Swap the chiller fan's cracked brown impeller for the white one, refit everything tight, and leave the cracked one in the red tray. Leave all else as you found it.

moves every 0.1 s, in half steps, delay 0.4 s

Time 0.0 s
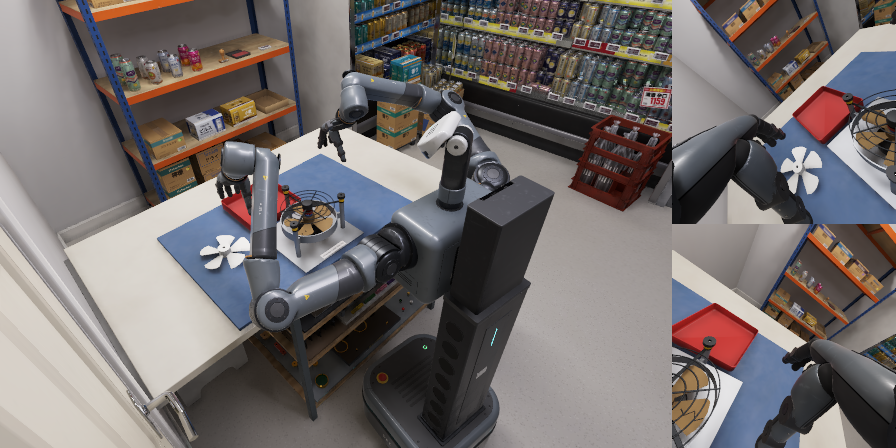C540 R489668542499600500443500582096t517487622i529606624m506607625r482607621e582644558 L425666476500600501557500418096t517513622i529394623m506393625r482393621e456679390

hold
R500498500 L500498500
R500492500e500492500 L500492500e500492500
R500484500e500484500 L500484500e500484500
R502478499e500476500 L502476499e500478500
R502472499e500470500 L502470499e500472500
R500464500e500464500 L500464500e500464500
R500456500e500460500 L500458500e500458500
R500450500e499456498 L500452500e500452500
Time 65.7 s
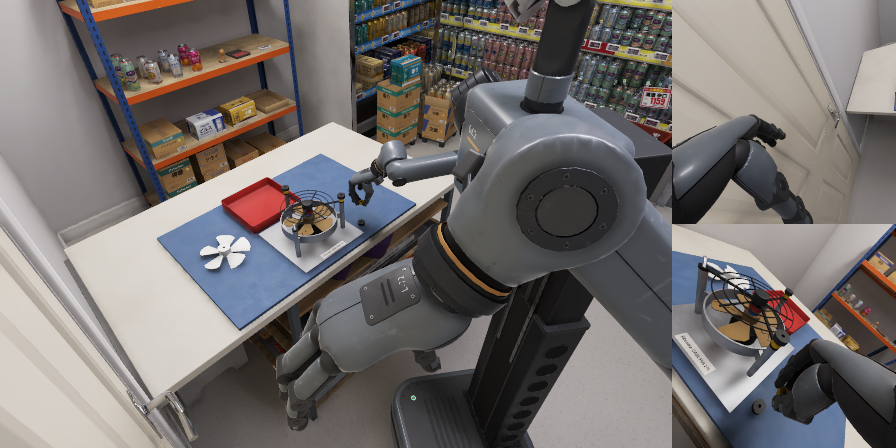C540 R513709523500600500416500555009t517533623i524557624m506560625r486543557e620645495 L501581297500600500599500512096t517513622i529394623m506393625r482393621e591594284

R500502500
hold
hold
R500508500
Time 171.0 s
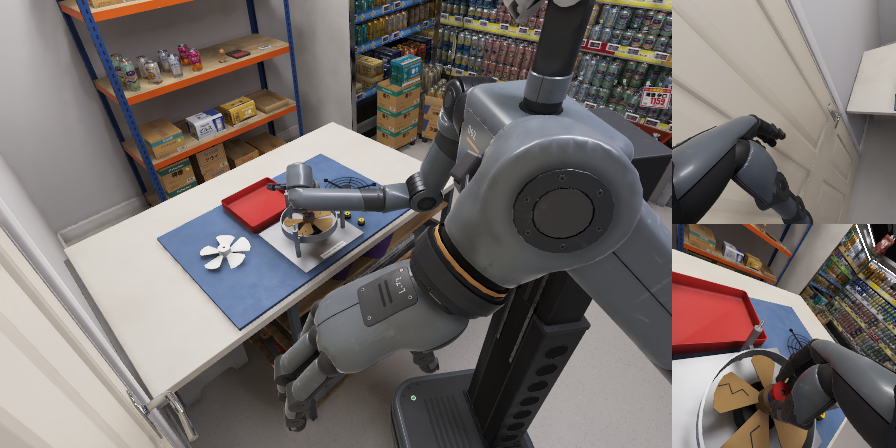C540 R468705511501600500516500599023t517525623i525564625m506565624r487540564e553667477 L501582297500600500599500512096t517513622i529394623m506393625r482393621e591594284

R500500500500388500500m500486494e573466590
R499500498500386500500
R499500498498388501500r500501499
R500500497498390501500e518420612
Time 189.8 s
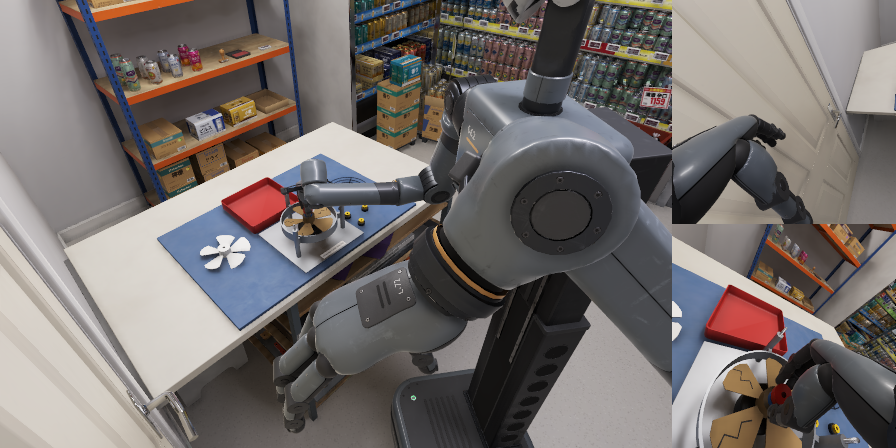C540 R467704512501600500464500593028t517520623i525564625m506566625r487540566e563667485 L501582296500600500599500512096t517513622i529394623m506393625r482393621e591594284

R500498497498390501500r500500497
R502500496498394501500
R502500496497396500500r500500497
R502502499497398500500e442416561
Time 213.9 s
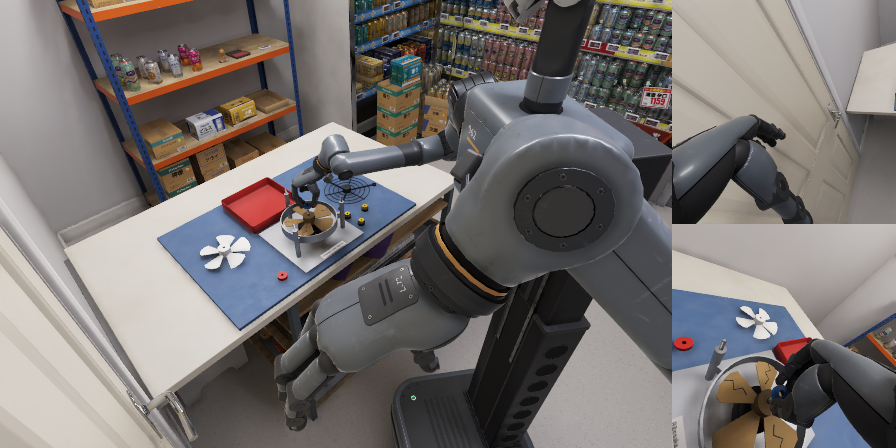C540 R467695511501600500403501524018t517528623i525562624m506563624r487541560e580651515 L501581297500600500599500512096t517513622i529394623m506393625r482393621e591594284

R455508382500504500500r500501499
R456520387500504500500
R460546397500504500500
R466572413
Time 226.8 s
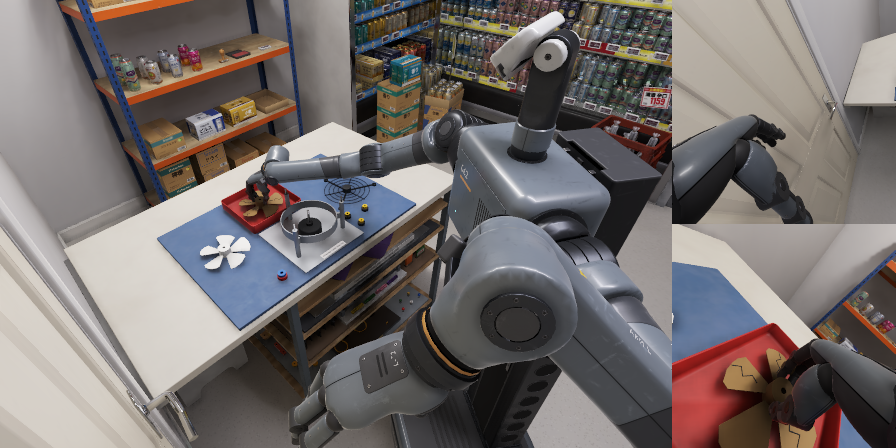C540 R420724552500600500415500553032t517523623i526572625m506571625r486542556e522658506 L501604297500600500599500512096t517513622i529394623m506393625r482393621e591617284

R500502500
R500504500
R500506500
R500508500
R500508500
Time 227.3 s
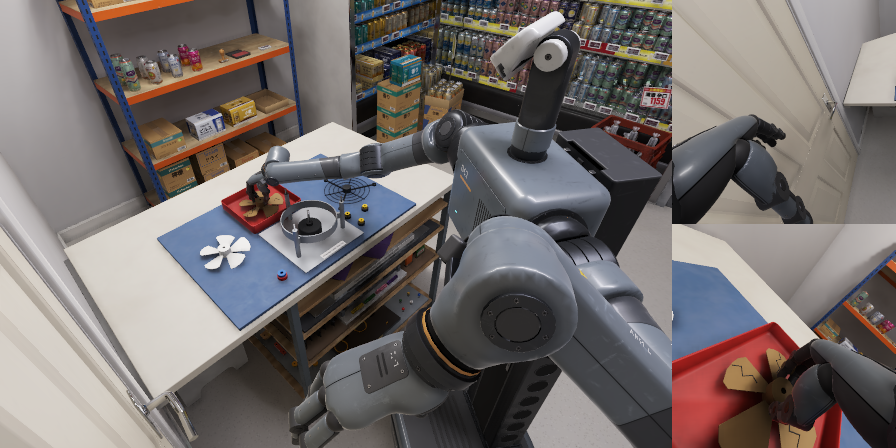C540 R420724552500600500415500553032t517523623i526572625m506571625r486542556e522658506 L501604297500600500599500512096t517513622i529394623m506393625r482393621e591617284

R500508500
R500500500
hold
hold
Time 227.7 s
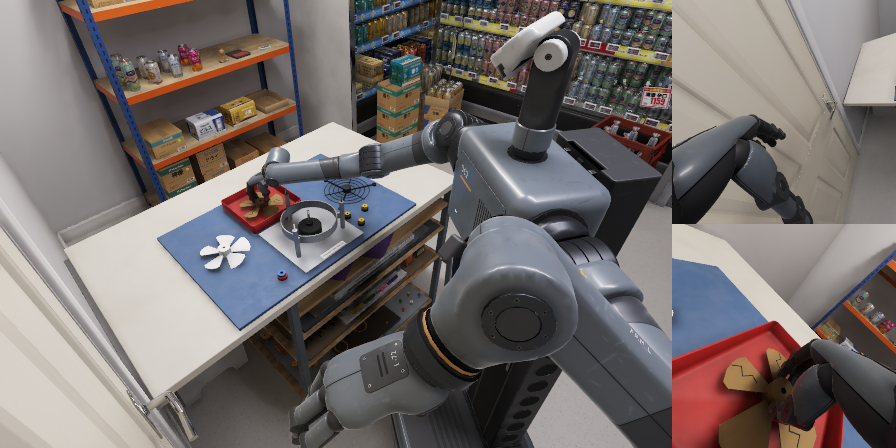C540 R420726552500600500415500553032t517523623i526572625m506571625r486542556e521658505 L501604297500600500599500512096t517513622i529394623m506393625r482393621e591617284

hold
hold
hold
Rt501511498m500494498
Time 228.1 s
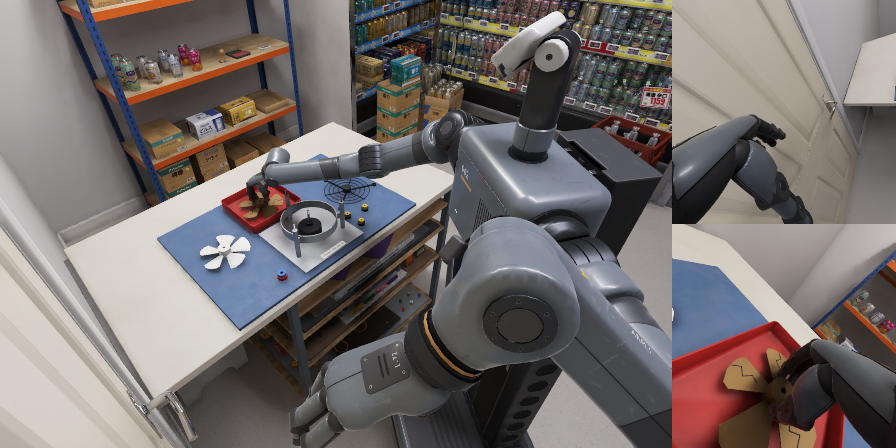C540 R420726552500600500415500553032t517523623i526572625m506571625r486542556e521658505 L501604297500600500599500512096t517513622i529394623m506393625r482393621e591617284

R500500500500498500500t500505499i500497499m500497499
R500500500500496500500t500499500i500501500m500501500
hold
Rt500499500i500502500m500502500
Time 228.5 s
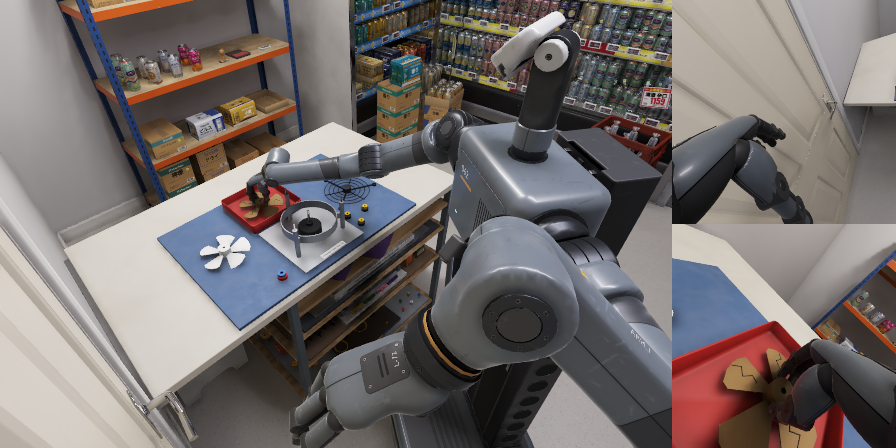C540 R420726552500600500415500553032t517523623i526572625m506571625r486542556e521658505 L501604297500600500599500512096t517513622i529394623m506393625r482393621e591617284

Rt500498500i500502500m500502500
Rt500497500i500503500m500504500
Rt500497500i500503500
R500496500i500501500r500499505
R502486499r500497506
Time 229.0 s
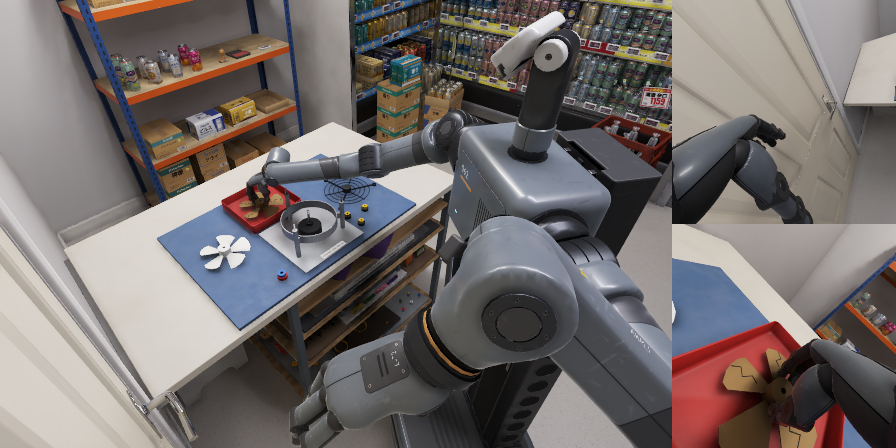C540 R420726552500600500414500552035t517521623i526573625m506573625r486542556e521657505 L501604297500600500599500512096t517513622i529394623m506393625r482393621e591617284

R503476500t500499500r500498507
R502470499r500499506
R500464497
R497456487
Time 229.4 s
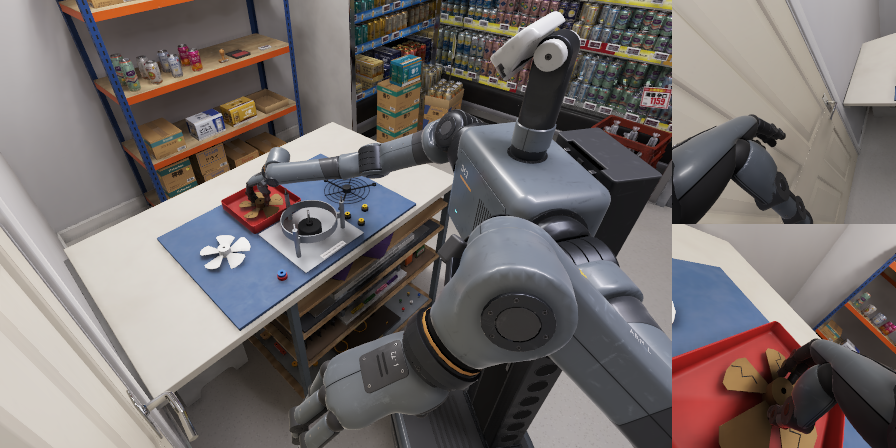C540 R420725552500600500414500552042t516518623i526576625m506577625r487542557e521657505 L501604297500600500599500512096t517513622i529394623m506393625r482393621e591617284

R491456468
R477472435500502500500r500500501
R467488404
R461498385500502500500
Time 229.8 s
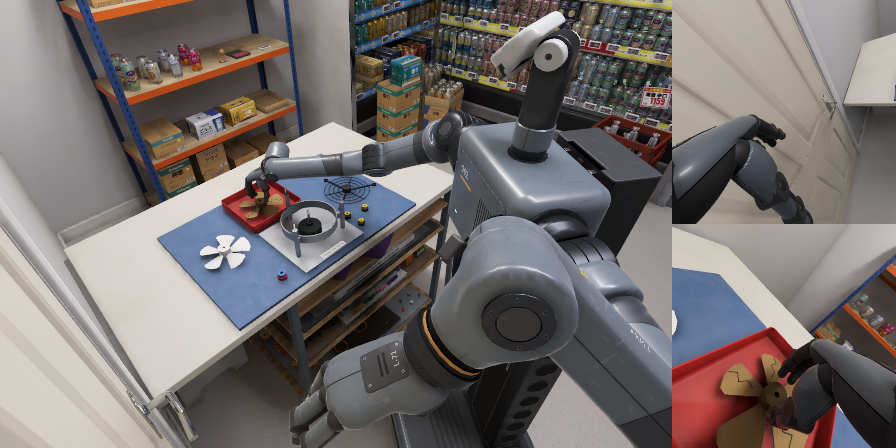C540 R420719552500600500414500552042t516518623i526576625m506577625r487540566e524658508 L501604297500600500599500512096t517513622i529394623m506393625r482393621e591617284

R460502381499504498500
R458500382
R460500384500502500500
R462500387500504500500
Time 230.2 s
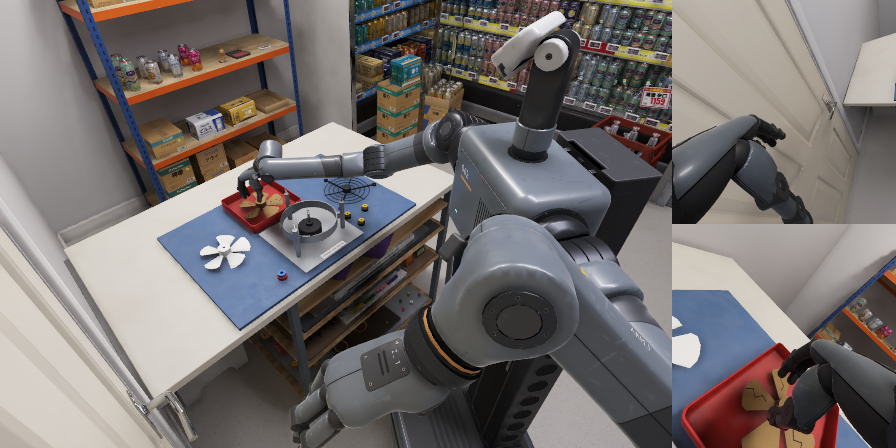C540 R415712539500600500415500553042t516518623i526576625m506577625r487540567e524660506 L502604297500600500599500512096t517513622i529394623m506393625r482393621e591617284

R464500398
R470506417500502500500
R479516439500502500500
R489524467
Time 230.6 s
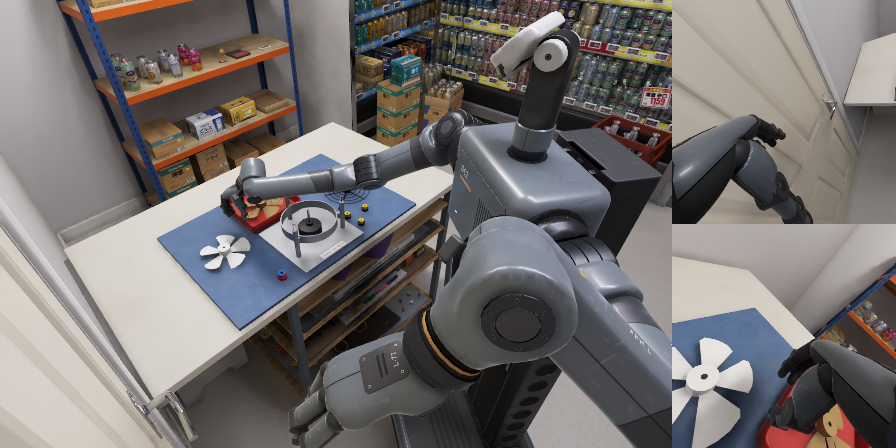C540 R406713514500600500416500555042t516518623i526576625m506577625r487540567e516661494 L501604297500600500599500512096t517513622i529394623m506393625r482393621e591617284

R497524487
R499516498
hold
hold
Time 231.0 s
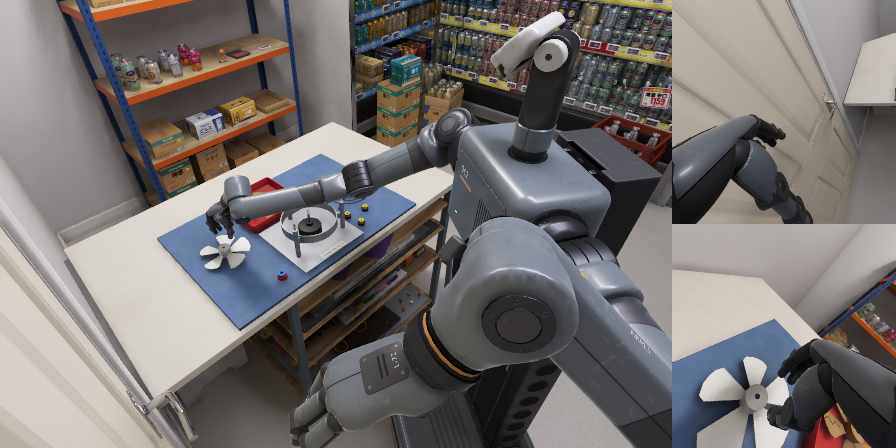C540 R399714495501600500417501556042t516518623i526576625m506577625r487540567e509657482 L501604296500600500599500512096t517513622i529394623m506393625r482393621e591617284

R499502496501490502500
R496508493501482502500
R495522494500478500500
R496532495500476500500
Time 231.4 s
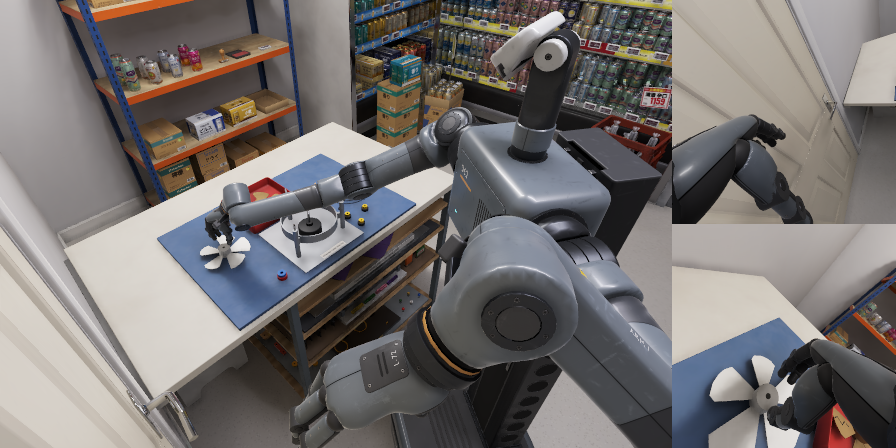C540 R398718493501600500417501556042t516518623i526576625m506577625r487540567e508656479 L501604297500600500599500512096t517513622i529394623m506393625r482393621e591617284

R497538497500484500500
R497536500t500503500i500497500m500497500
R498524501t500505500i500495500m500494500
R500512500
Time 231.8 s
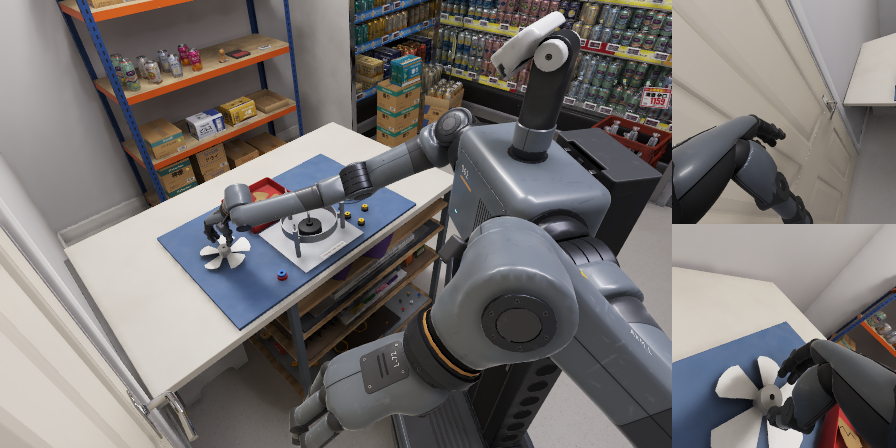C540 R397720492500600500412500547042t516518623i526576625m506577625r487540567e508657479 L501604297500600500599500512096t517513622i529394623m506393625r482393621e591617284

Rt500499500i500495500m500494500
R501506502i500495500m500497500
Ri500498500m500499499
Rt501506500m500498499r500500499
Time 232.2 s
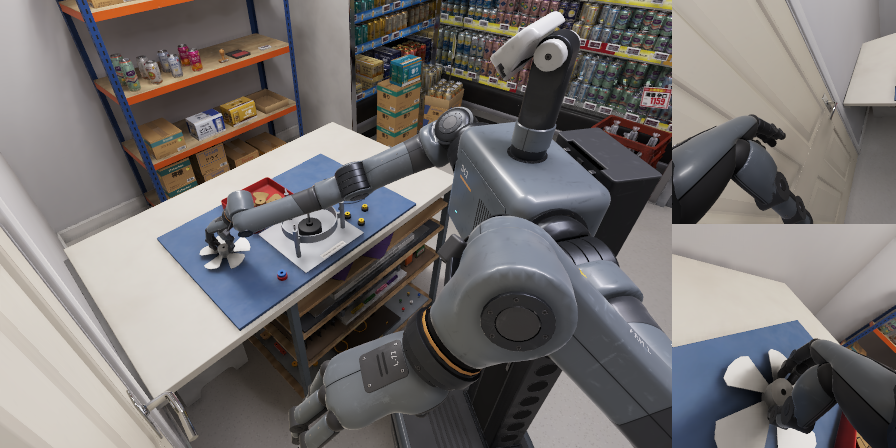C540 R397727492500600500408500540038t516519623i526573625m506574625r487540567e505654474 L501604297500600500599500512096t517513622i529394623m506393625r482393621e591617284

Rt501511498i500498499m500496498r500500497
Rt502515497i500495498m500494498
R501504502i500495499r500500497 L498498501
R500496503t501512498i500494499m500492498r500500497e502494506 L498490501e500490500
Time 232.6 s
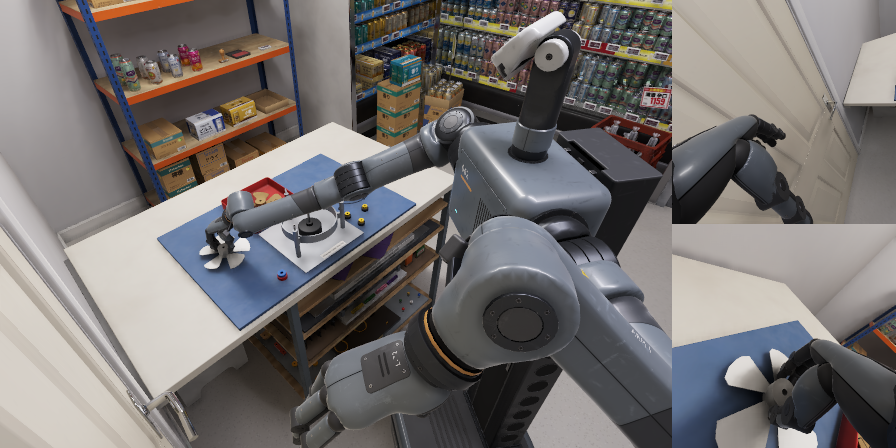C540 R397727491500600500408500540035t516519623i526569625m506570625r487540567e505653473 L501604297500600500599500512096t517513622i529394623m506393625r482393621e591617284

R500480503r500500497e501478504 L498476501e500476500
R500462500r500500497e504468505 L500462500e500462500
R502448499e508470512 L503450500e497452500
R503452500t501513498m500493498r500501497e506468510 L503454500e497456500
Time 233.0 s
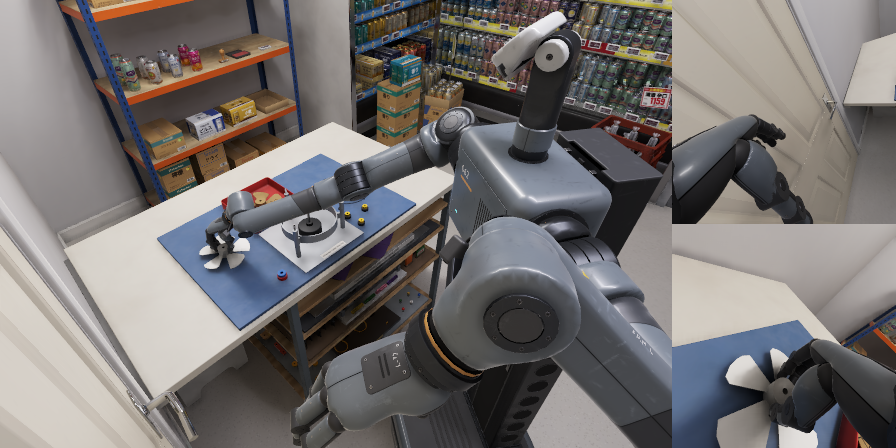C540 R397728491500600500408500540032t516522623i526570624m506571624r487540564e505653474 L502604296500600500599500512096t517513622i529394623m506393625r482393621e591617284

R501456502e502464506 L502458499e500460500
R501462502e500462500 L500462500e500462500
R500460500r500501499e500460500 L498460501e500460500
R500460500e500460500 L500460500e500460500
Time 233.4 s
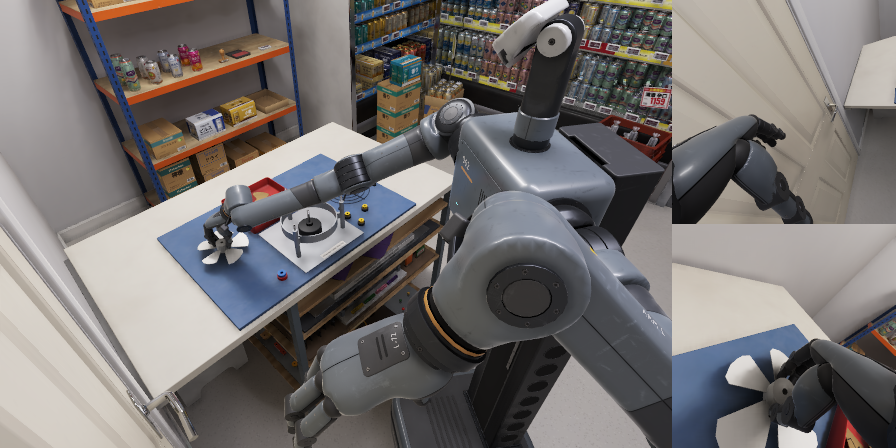C540 R397720492500600500408500540032t516521623i526569624m506570625r487540560e506648475 L501596297500600500599500512096t517513622i529394623m506393625r482393621e591609284

R500460500e499460498 L502462499e500462500
R501472502r500501499e495454488 L503474500e503472500
Re492466485 L500488500
hold
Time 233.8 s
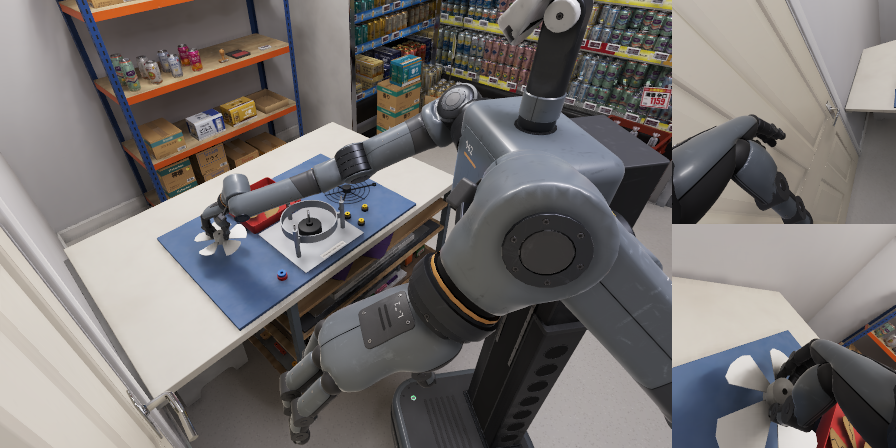C540 R397711492500600500409500540032t516521623i526569624m506570625r487541558e506639476 L501587297500600500599500512096t517513622i529394623m506393625r482393621e591600284

hold
hold
R500498500 L501498502
R502496499
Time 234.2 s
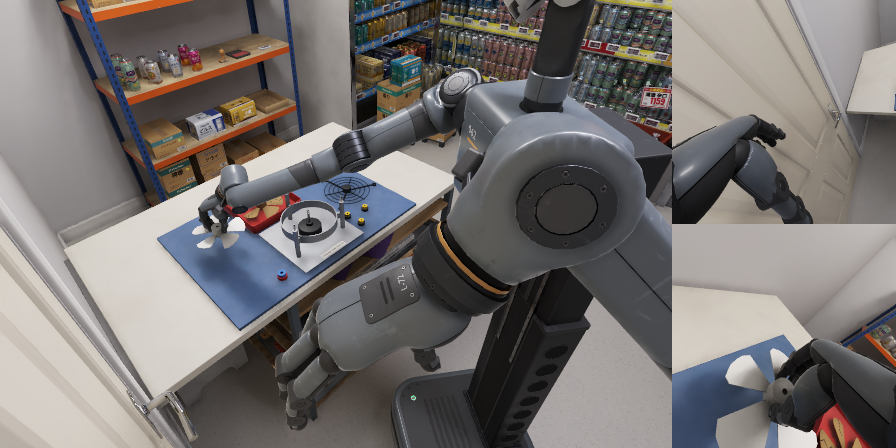C540 R397705492500600500409500540032t516521623i526569624m506570625r486542557e505631474 L502581297499600500599501512096t517513622i529394623m506393625r482393621e591594284

R504482499
R506462500
R513440502500496500500
R528426505
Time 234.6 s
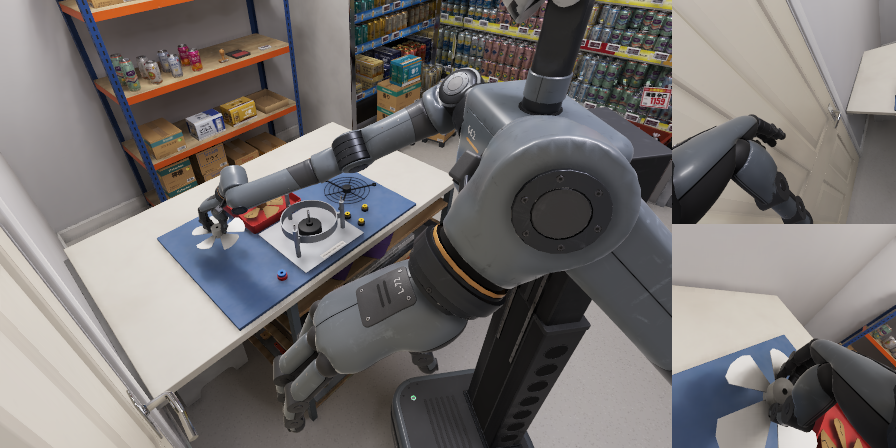C540 R397706492500600500408500540032t516521623i526569624m506570625r486543557e505631474 L501582297500600500599500512096t517513622i529394623m506393625r482393621e591594284

R556424515500494500500e561550558
R582432524500492500500e578558559
R603456530499492498500
R614478533499490498500
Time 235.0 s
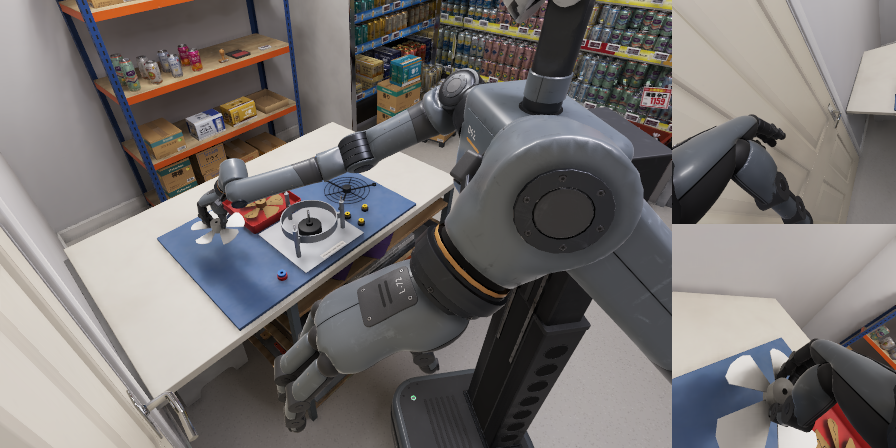C540 R398698492500600500408500540032t516521623i526569624m506570625r486543557e510636482 L501582296500600500599500512096t517513622i529394623m506393625r482393621e591594284

R615494535499490498500
R618502535500492497500
R617504533500492497500
R615504535499492498500
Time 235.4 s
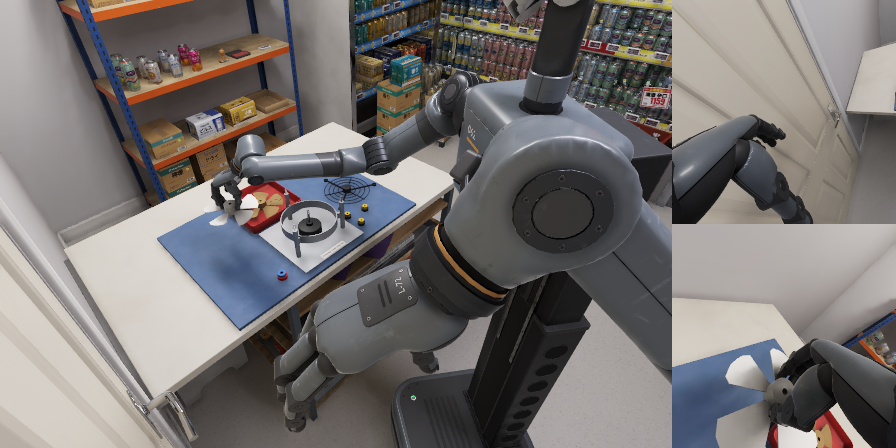C540 R414684496499600500407499536032t516521623i526569624m506570625r486543557e526648495 L501582296500600501599500512096t517513622i529394623m506393625r482393621e591594284

R610504531497494497500t500513497
R602504528497494497500
R583504525
R567506521500496497500
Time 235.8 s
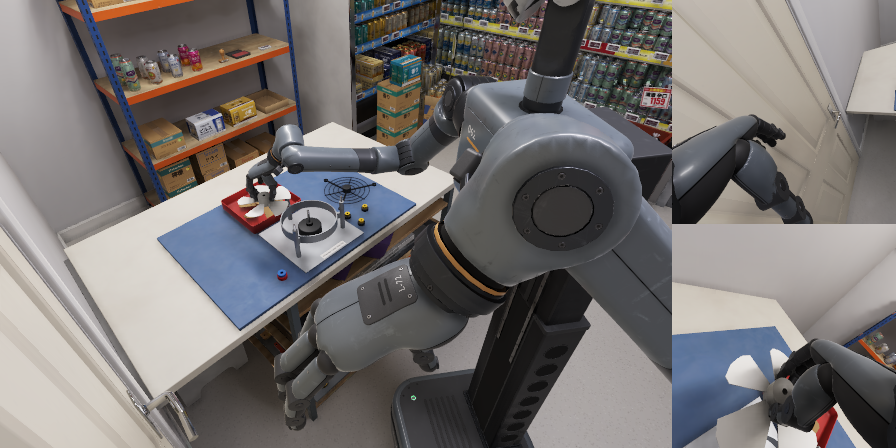C540 R439683504499600501405499530032t516521623i526569624m506570625r486543557e550655505 L501581297500600500599500512096t517513622i529394623m506393625r482393621e591594284

R543510513
R522514507
R508510503
R503506500
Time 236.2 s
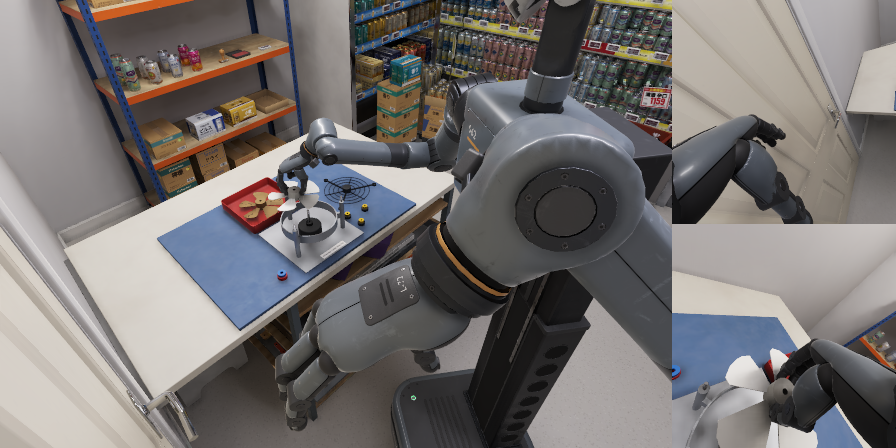C540 R461683510499600500404499527032t516521623i526569624m506570625r486543557e572656509 L502581297500600500599500512096t517513622i529394623m506393625r482393621e591594284

hold
R500500500
hold
hold
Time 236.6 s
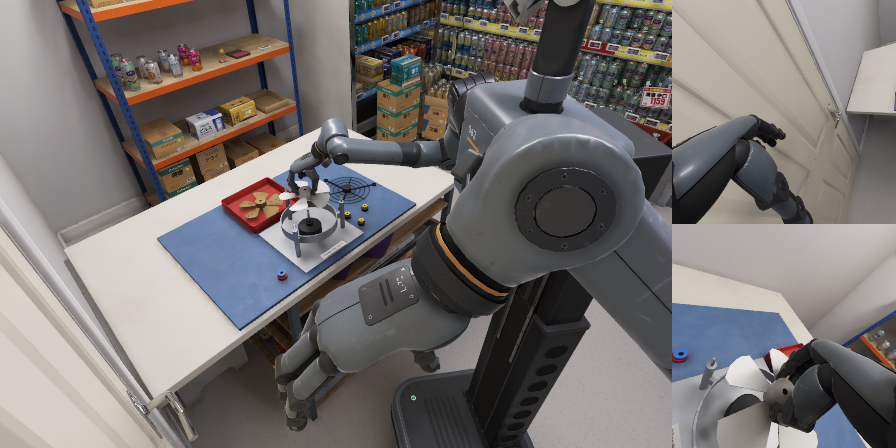C540 R467685512500600500403500526032t515521623i526569624m506570625r486543557e578656509 L501581297500600500599500512096t517513622i529394623m506393625r482393621e591594284

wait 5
R502514499
R502528499
R502542499
R502548499
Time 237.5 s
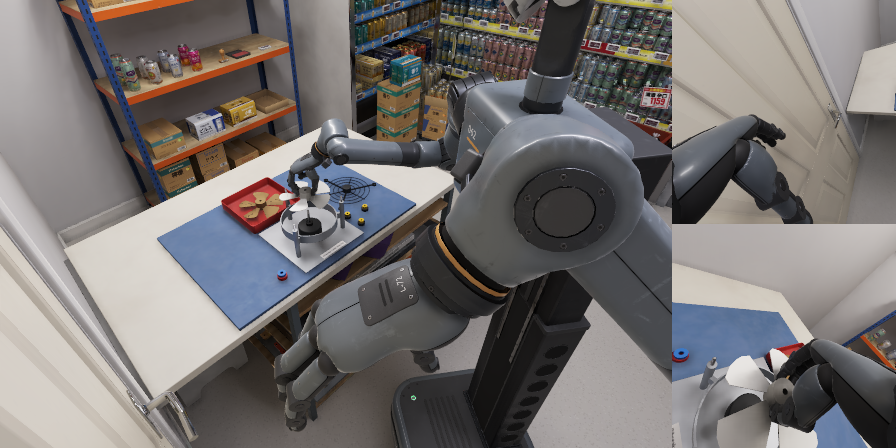C540 R467685512500600500403500526032t515521623i526569624m506570625r486543557e578656509 L501581297500600500599500512096t517513622i529394623m506393625r482393621e591594284

R502538499
R503522500
R501510502
hold
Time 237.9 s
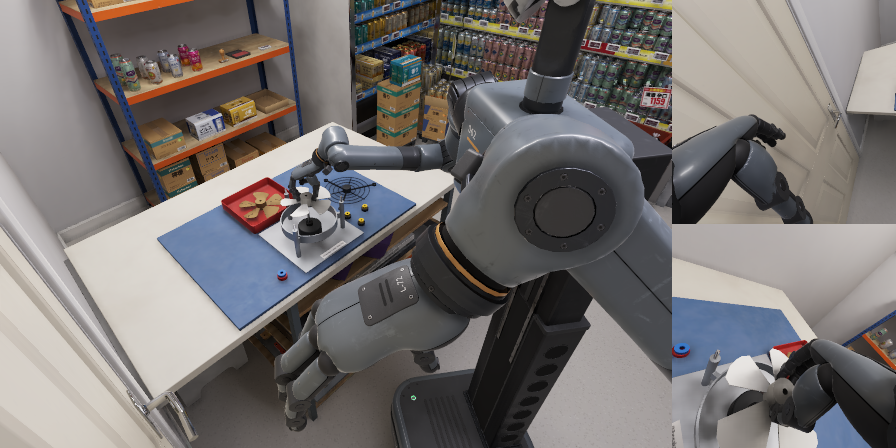C540 R468692512500600500403500525032t515521623i526569624m506570625r486543557e579657508 L501581297500600500599500512096t517513622i529394623m506393625r482393621e591594284

hold
hold
R500502500
R500506500
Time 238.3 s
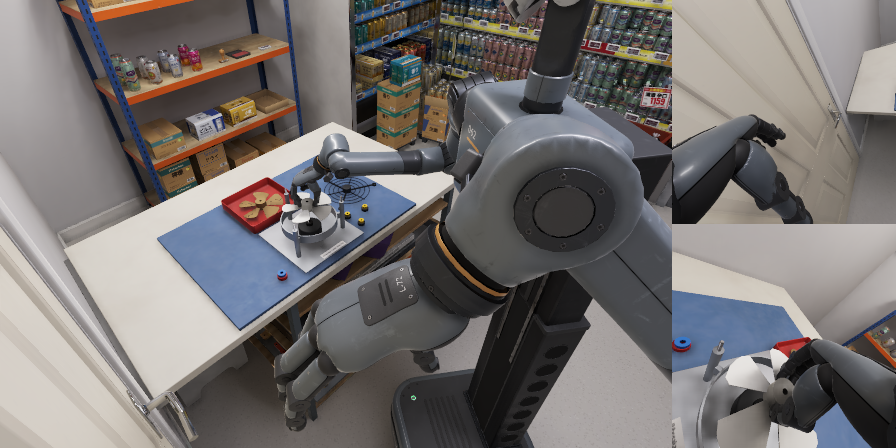C540 R468697512500600500403500525032t515521623i526569624m506570625r486543557e580658506 L501581297500600500599500512096t517513622i529394623m506393625r482393621e591594284

R500510500498500501500
R500510500
R500510500
R502510499
R502512499
R500512500
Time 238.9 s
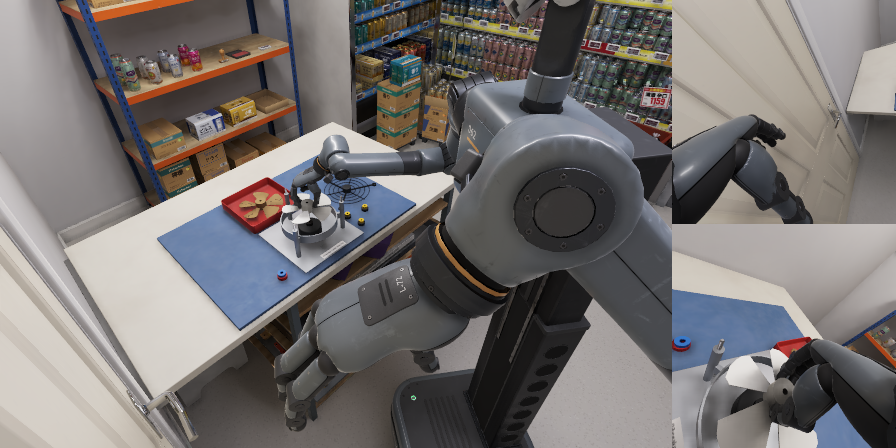C540 R468698512500600500403500525032t515521623i526569624m506570625r486543557e580658506 L501581297500600500599500512096t517513622i529394623m506393625r482393621e591594284

R500512500
R500510500
R500510500
R500510500
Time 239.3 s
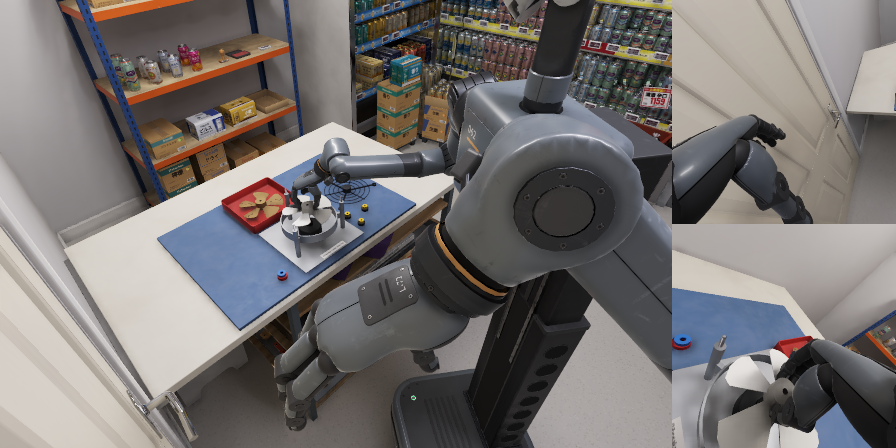C540 R468701512500600500403500525032t515522623i526569624m506571625r486543557e581658505 L501581297500600500599500512096t517513622i529394623m506393625r482393621e591594284

R500510500
R500512500
R500512500t502513498m500493498
R500510500
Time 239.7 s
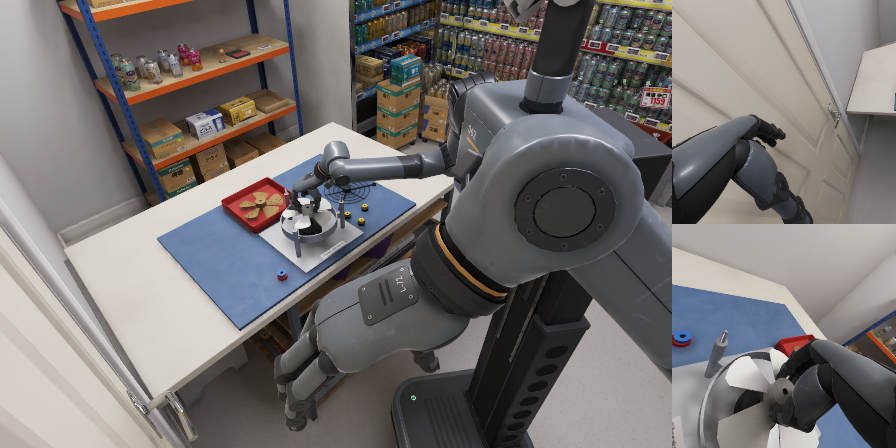C540 R468703512500600500403500525032t515522623i526569624m506571625r486543557e581659504 L501581297500600500599500512096t517513622i529394623m506393625r482393621e591594284

R500510500
R500510500
R500510500
R500510500
